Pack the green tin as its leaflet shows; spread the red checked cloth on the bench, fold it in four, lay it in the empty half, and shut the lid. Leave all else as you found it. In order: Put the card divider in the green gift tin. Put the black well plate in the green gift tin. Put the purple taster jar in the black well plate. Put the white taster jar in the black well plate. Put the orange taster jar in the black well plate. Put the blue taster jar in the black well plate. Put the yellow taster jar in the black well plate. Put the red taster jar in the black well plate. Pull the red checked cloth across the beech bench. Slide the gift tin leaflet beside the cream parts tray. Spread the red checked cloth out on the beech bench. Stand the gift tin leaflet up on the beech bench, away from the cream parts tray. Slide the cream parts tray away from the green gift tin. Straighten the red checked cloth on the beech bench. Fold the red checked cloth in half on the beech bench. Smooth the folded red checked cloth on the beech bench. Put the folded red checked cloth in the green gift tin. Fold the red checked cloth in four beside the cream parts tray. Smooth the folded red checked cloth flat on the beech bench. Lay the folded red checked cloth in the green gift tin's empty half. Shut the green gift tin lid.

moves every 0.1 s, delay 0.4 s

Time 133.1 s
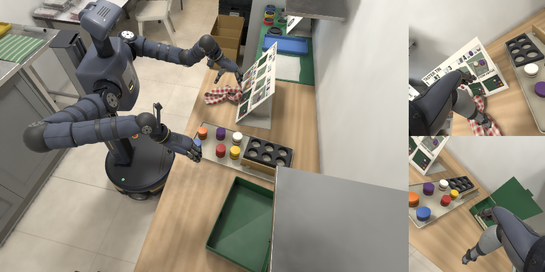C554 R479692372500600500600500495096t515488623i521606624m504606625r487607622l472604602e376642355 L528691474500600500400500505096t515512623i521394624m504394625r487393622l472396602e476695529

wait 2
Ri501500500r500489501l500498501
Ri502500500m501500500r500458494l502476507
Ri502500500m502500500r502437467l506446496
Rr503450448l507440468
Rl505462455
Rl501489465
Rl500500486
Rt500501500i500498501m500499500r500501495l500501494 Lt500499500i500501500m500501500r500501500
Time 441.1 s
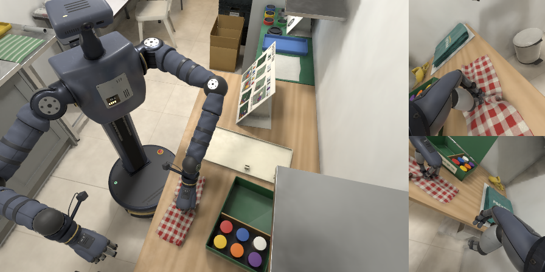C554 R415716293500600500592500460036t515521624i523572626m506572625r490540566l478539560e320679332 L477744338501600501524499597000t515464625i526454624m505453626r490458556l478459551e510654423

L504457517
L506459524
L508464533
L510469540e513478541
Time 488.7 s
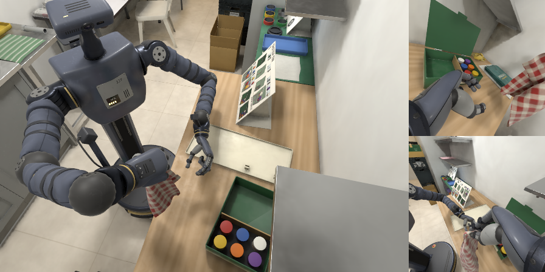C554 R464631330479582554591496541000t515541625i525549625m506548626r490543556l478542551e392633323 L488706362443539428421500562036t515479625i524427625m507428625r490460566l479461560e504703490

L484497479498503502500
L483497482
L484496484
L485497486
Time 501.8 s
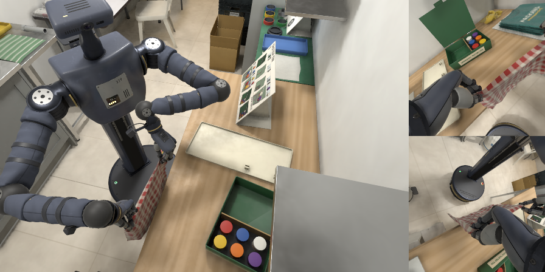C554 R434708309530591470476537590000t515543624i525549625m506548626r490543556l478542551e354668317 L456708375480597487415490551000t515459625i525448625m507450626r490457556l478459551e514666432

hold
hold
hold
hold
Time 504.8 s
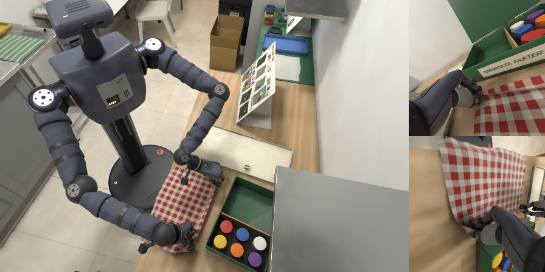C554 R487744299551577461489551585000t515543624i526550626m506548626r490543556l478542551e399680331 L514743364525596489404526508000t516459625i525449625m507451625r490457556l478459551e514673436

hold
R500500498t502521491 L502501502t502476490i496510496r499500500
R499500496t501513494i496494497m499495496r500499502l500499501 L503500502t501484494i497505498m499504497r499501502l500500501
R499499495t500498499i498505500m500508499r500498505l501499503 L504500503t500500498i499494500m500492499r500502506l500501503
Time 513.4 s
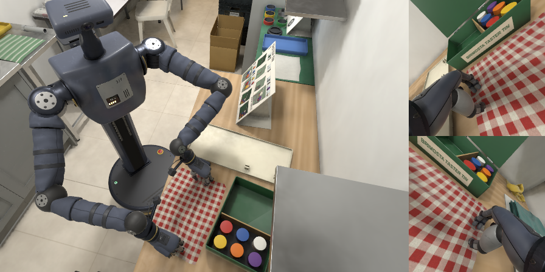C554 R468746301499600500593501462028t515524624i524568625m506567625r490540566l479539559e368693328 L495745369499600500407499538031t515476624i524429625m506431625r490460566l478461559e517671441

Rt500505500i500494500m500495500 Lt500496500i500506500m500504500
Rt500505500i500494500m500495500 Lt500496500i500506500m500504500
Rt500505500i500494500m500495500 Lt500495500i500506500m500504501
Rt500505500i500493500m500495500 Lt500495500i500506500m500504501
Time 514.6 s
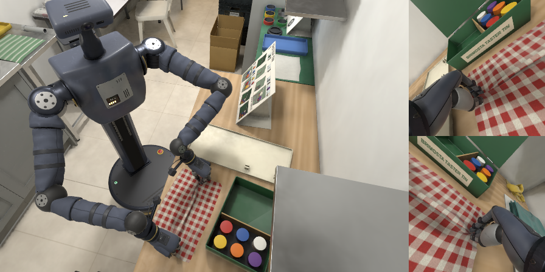C554 R468746301499600500593501462000t515536626i525549625m507551626r490540566l479539559e368693328 L495745369499600500407499538000t515463625i524448626m506448626r490460566l478461559e517671441

Rr500500497l501501498 Lt504468485i495516493r500500497l501499497
R499503499r500500497l501501498 Lr500500497
Rr500500497l500500498 Ll500500498
Rr500500497l500500498 Lr500500497l500500498
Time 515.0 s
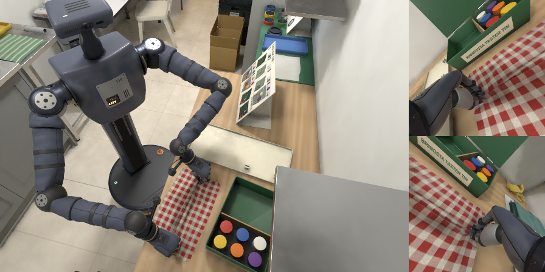C554 R468746302499600500593501462000t514537625i524547625m506550626r490540564l479539557e368693328 L495745369499600500407499538000t514461625i524450626m505449626r490460565l478461559e517671441

Rl500500498 Ll500500498
R499500499r500501498l500501498 L501500501r500499497l500499498
R498492499 L499492501l500499498
R496481500r500501499l500501499 L498481501r500499498l500499498
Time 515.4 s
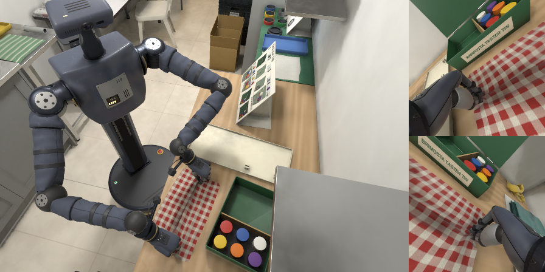C554 R468746302499600500593501462000t514537625i524546624m505549625r490540560l479540554e368693328 L495745369499600500407499538000t515461625i524450626m506450626r490460561l479460555e517671441

R495469501r500501499l500501499 L495469502r500499498l500499498e504484500
R492462504 L492462504e505479500
R488460505r499501499 L488461506r500499499
R482463507r499501499 L483463508r499498499
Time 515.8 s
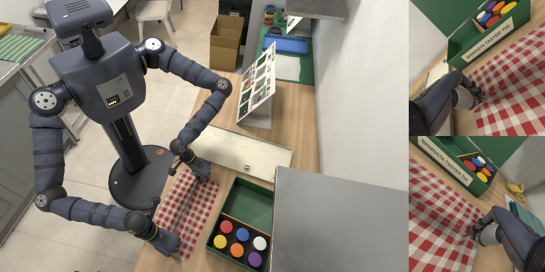C554 R467745302499600501593501462000t513538625i524546624m505548625r490540558l479540552e367692327 L495744369499600500407499538000t515461625i524450626m506450626r490459558l478459553e517670441

R475467510r500502499 L475467510
R469470513 L468471512e496488487
R463475515 L463477515e492482480
R460480516 L460480516e489470474
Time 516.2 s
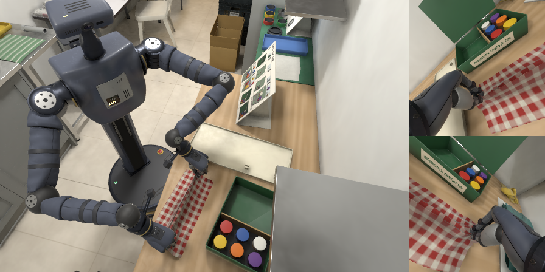C554 R464730303499600500592501462000t513538625i524546624m505548625r490541557l478541551e363688324 L492730371499600500407499538000t515461625i524450626m506450626r490458556l478458551e519663441

R459483516 L459483516
R462485515 L464485515e482461472
R471488512 L473489512e483457477
R481493508 L483492508e485469484
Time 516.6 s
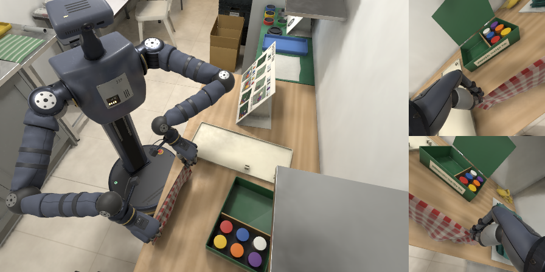C554 R451717308499600500592501462000t513538625i524546624m505548625r490543556l478541551e350682322 L479717376499600500407499538000t515461625i524450626m506450626r490457555l478458551e518657436

R492497504 L491497504e492488492
hold
hold
hold
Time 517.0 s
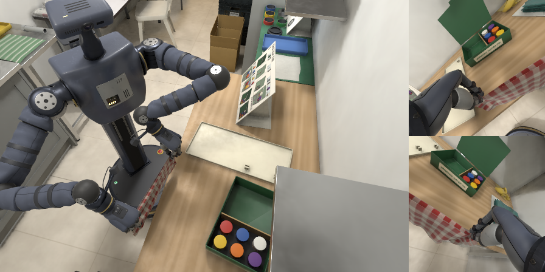C554 R436711314499600500592501462000t513538625i524546624m505548625r490543556l478541551e335677324 L464711382499600500407499538000t515461625i524450626m506450626r490457555l478458551e511642424

R499500500
hold
hold
L501500501
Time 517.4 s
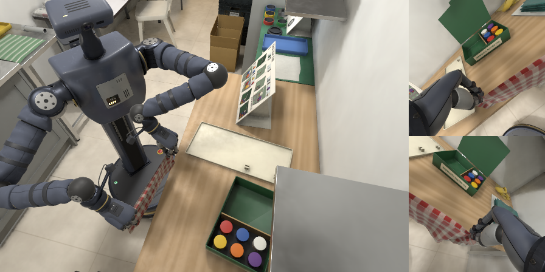C554 R434710315499600500593501462000t513538625i524546624m505548625r490543556l478541551e333676324 L462710383499600500407499537000t515461625i524450626m506450626r490457555l478458551e509639422

hold
hold
hold
hold
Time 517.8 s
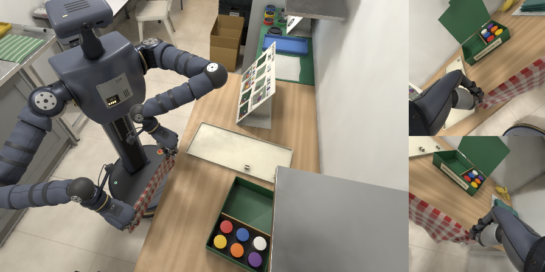C554 R434710315499600501593501462000t513538625i524546624m505548625r490543556l478541551e333675324 L461710383499600500407499538000t515461625i524450626m506450626r490457555l478458551e509639422

hold
hold
hold
hold
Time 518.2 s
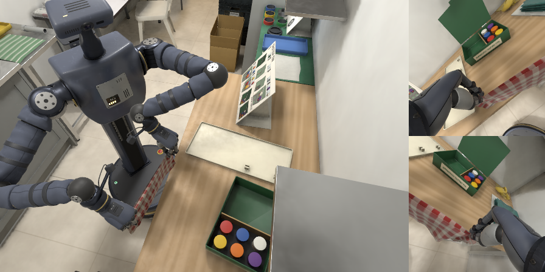C554 R434710315499600501593501462000t513538625i524546624m505548625r490543556l478541551e333675324 L462710383499600500407499538000t515461625i524450626m506450626r490457555l478458551e509639423

hold
hold
hold
hold
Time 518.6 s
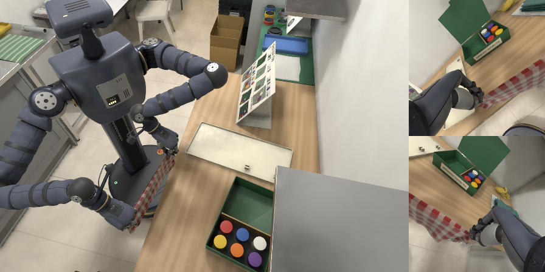C554 R434710315499600501593501462000t513538625i524546624m505548625r490543556l478541551e333675324 L462710383499600500407499538000t515461625i524450626m506450626r490457555l478458551e509639423

hold
hold
hold
hold
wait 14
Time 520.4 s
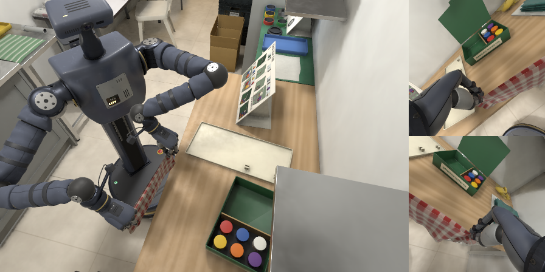C554 R434710315499600501593501462000t513538625i524546624m505548625r490543556l478541551e333675324 L462710383499600500407499538000t515461625i524450626m506450626r490457555l478458551e509639423

hold
hold
hold
hold
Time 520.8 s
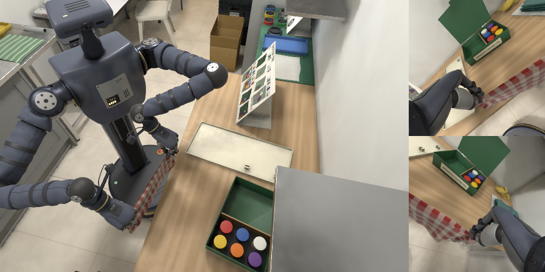C554 R434710315499600501593501462000t513538625i524546624m505548625r490543556l478541551e333675324 L462710383499600500407499538000t515461625i524450626m506450626r490457555l478458551e509639423

R508507497 L508507497
R517516493 L517516493
R526524490 L526524490
R531528487 L531529488
R532530487e531516499 L533531487
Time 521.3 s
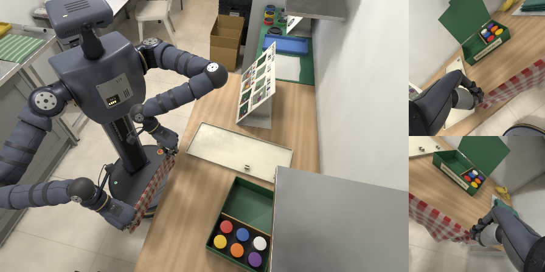C554 R434710315499600500592501462000t513538625i524546624m505548625r490543556l478541551e333675324 L462710383499600500407499538000t515461625i524450626m506450626r490457555l478458551e509639423

R532530487e531514500 L532531487
R532531487e532514502 L532531488
R532531487 L532531488
R531529487e518508504 L533531487e504512507
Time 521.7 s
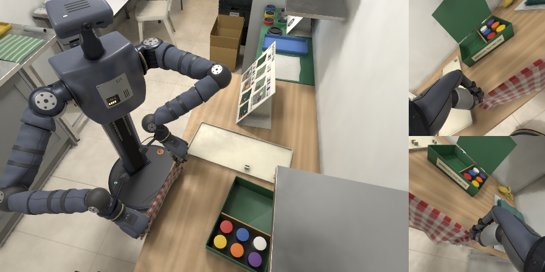C554 R445721310499600501593502462000t513538625i524546624m505548625r490543556l478541551e342682324 L473721378499600501407498537000t515461625i524450626m506450626r490457555l478458551e513643427

R531527487e534510505 L533529487
R532522486 L532523487
R531518487 L531518488
R527511489 L528513489
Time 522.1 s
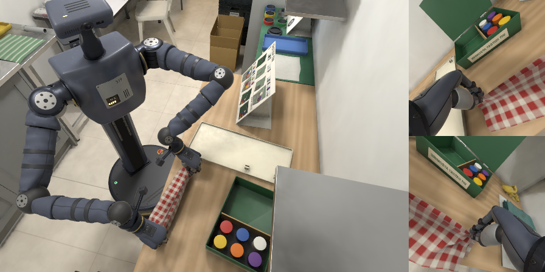C554 R459734305499600501593502462000t513538625i524546624m505548625r490543556l478541551e356688325 L486734373498600501407498537000t515461625i524451625m506450626r490457555l478458551e516650432

R521508492 L523509492
R512503494 L513504495
R504501498
L500500500
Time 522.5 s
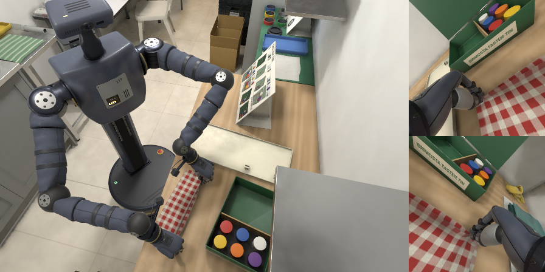C554 R472743299498600501593502462000t513538625i524546624m505548625r490543556l478541551e371691327 L500743367498600501407498537000t515461625i524451625m506450626r489457555l478458551e517654434

hold
Rr499500500 Lt504470486i495515493m499513492
R501501499t504521491i499500500m501496496r499499502l500499501 L502501500t502486494i499501499m500499498r500501502l500501501
R502501498t503501498i502514503m501512500r500499504l501499503 L503500499t500519502i504472504m502472503r500502506l501502505
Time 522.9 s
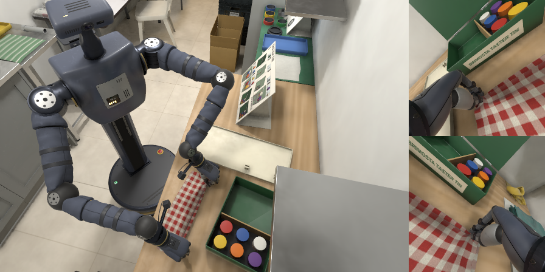C554 R477745298499600501593501462000t513538625i524546624m505548625r490543556l478541551e378691328 L504745365498600500407498538000t515461625i524450626m506450626r490457555l478458551e517655435

R503500498t502485499i501521501m501522500r500497507l501498507 L503500499t501541500i502458501m502454500r500501506l501503506
R504499499t501480500i500521500m500520500r500498507l500499504 L503500498t500546500i499458498r500502508l501502506
R504499499i499514499r500499505 L503500499i497479497m499476497
R503500499t500494500l500500502 L502500499i498489497m499491498
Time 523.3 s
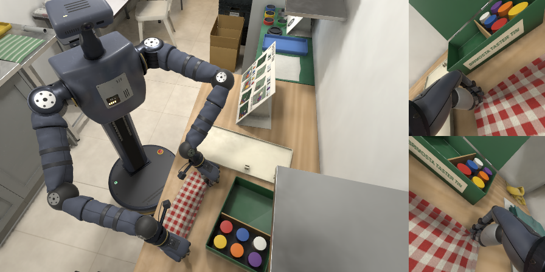C554 R477745297499600501593501462000t514539625i524549625m506550625r490542557l478541552e378691328 L505745365499600500407499538000t515460624i524448626m505447625r490458557l478459551e517655435

R503500499r500500502l501499503 L502500499l500500502
R503499499 L502500498t500501500m500499500
R503499499 L503499499i500499500e500495499
R503498499 L503498499e500494499
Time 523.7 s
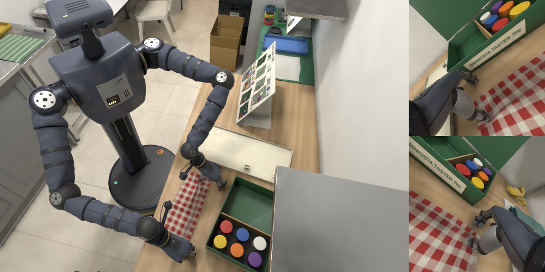C554 R478745297499600501593501462035t515522624i524571626m506572625r490540565l478540557e380691329 L506745365499600501407499538085t515504625i524405626m506402625r490460565l479461558e517655435

R502490499 L502489499
R498481500 L500481498500502500500
R486475500 L495479496500507500500
R473474499 L491482493500513500500
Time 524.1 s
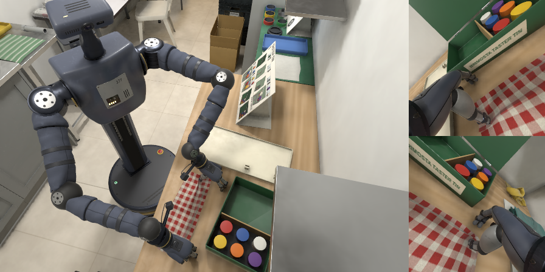C554 R480745296499600501593501462035t515522624i524572626m506572625r490540566l479538559e382691329 L507745364499600501407498538090t515506624i524401625m506400625r490460566l478461560e517655435

R461478498 L489488490500517500500
R453483498 L488494488500518500500
R450484498500501500500e449491493 L488498489500519500500e499494498
R449485498e449487495 L488498489500519500500
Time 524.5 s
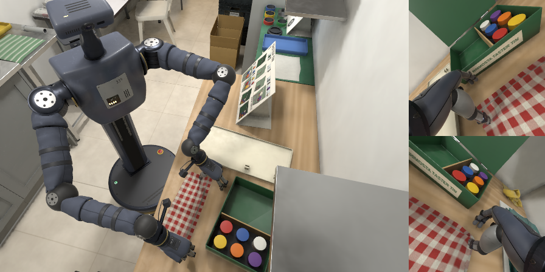C554 R476736296499600500593501462035t515522624i524572626m506572625r490540566l479538559e379689327 L506738363499600501410498544090t515506625i524401625m506400625r490460566l478461560e518651436

R449485498 L488498489500519500500
R449484498501500500500 L488498488499518500500
R450484498 L488499489499518500500
R450485497 L488499489500518500500
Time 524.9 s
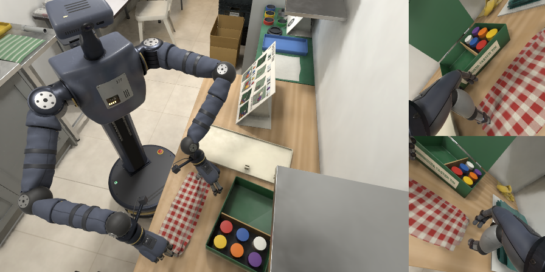C554 R457729295499600499592500461035t515522624i524572626m506572625r490540566l479538559e360686323 L501735358499600501425498567090t515506625i524401625m506400625r490460566l478461560e518648436

R450485497 L489498489500519500500e497493495
R452486498500501500500 L488498489500519500500
R462488499 L488498489500518500500
R474492499 L488499489500518501500
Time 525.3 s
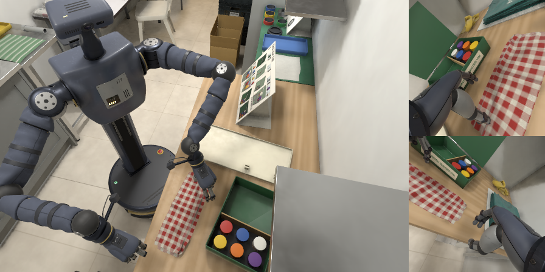C554 R435722294500600500592500461035t515522624i524572626m506572625r490540566l479538559e338679324 L496735353500600501446499584090t515506625i524401625m506400625r490460566l478461560e518646436

R488496499 L489499489500518501500
R497499499 L490499489500518500500
L489498488500519500500e496501493
L488498489500519501500e497505494
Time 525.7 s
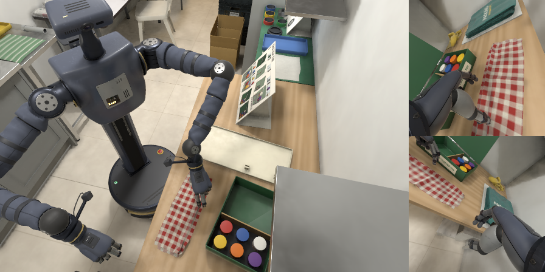C554 R417716293500600499592500460035t515522624i524572626m506572625r490540566l479538559e320670328 L491734348500600502471498596090t515506625i524401625m506400625r490460566l478461560e516644433

L488499490500518501500e497507494
L489498489499518500500e497509494
L489499489499519500500e497513494
L489498489500518500500e497514495
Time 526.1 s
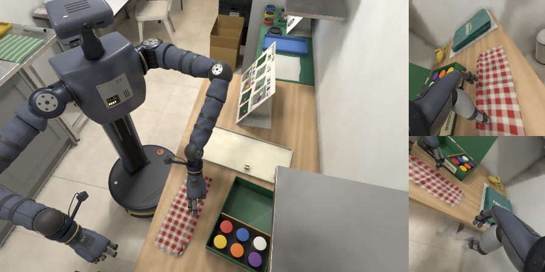C554 R415716293500600500592500460035t515522624i524572626m506572625r490540566l479538559e318667329 L486734343500600502499498600090t515506625i524401625m506400625r490460566l478461560e514642430

L491499491500514500500e498512496
L494499494499510500500
L497500498499506500500
L499499500500502500500
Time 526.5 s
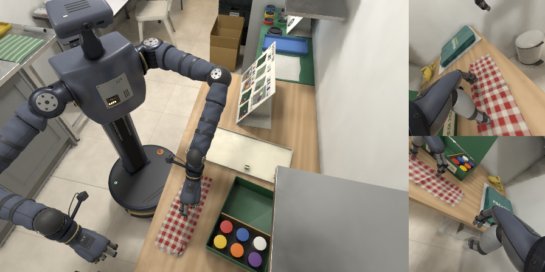C554 R415716293500600500592500460035t515522624i524572626m506572625r490540566l479538559e318667329 L481733339500600502526498597090t515506625i524401625m506400625r490460566l478461560e513646427

hold
hold
L501508499
L502517498
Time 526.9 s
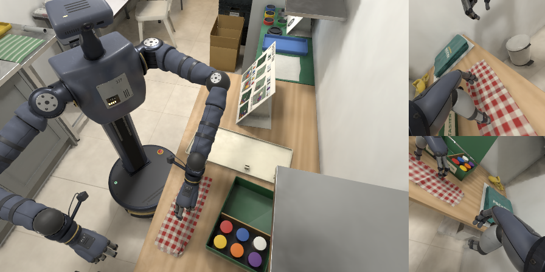C554 R415716293500600500592500460035t515522624i524572626m506572625r490540566l479538559e318667329 L479733336500600501538499593090t515506625i524401625m506400625r490460566l478461560e512650426

L502525499
L503526498
L502522499
L501515500
L500508500
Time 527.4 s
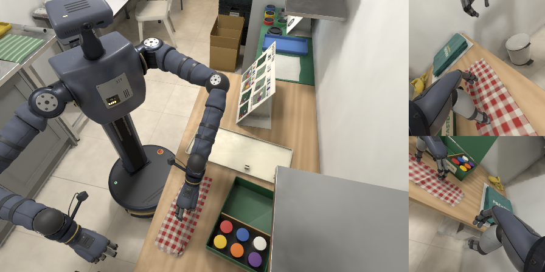C554 R415716293500600500592500460035t515522624i524572626m506572625r490540566l479538559e318667329 L479736336500600501538498593090t515506625i524401625m506400625r490460566l478461560e512653425

hold
hold
L500502501
Lt500496500i500505500m500505500
